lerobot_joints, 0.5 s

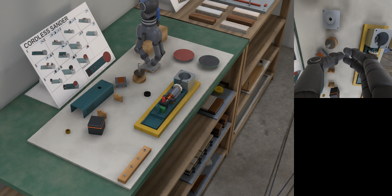R joints 89 46 -112 103 -68 -5 -16, 721 -304 136, -1 0 -100, -95 32 1, 0, tips 0 -9 172, 15 10 175, -15 10 175. Torso joints 926. Base. Camera 438 1167 1158, 15 -76 -63, -98 -19 0
{"j1.pos": 89.3, "j2.pos": 46.2, "j3.pos": -112.3, "j4.pos": 102.7, "j5.pos": -68.0, "j6.pos": -5.4, "j7.pos": -15.9, "grip.pos": 0, "thumb_x.pos": 0.0, "thumb_y.pos": -8.8, "thumb_z.pos": 171.8, "index_x.pos": 15.2, "index_y.pos": 9.9, "index_z.pos": 174.9, "middle_x.pos": -15.2, "middle_y.pos": 10.4, "middle_z.pos": 174.7, "t1.pos": 926.3, "forward.pos": 0.0, "left.pos": 0.0, "turn_left.pos": 0.0}

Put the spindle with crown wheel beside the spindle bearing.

{"j1.pos": 89.2, "j2.pos": 45.9, "j3.pos": -112.6, "j4.pos": 95.1, "j5.pos": -66.9, "j6.pos": -3.1, "j7.pos": -22.7, "grip.pos": 10, "thumb_x.pos": 0.0, "thumb_y.pos": -19.6, "thumb_z.pos": 176.2, "index_x.pos": 15.2, "index_y.pos": 17.8, "index_z.pos": 177.7, "middle_x.pos": -15.2, "middle_y.pos": 18.3, "middle_z.pos": 178.1, "t1.pos": 925.1, "forward.pos": -0.1, "left.pos": -0.1, "turn_left.pos": 0.0}
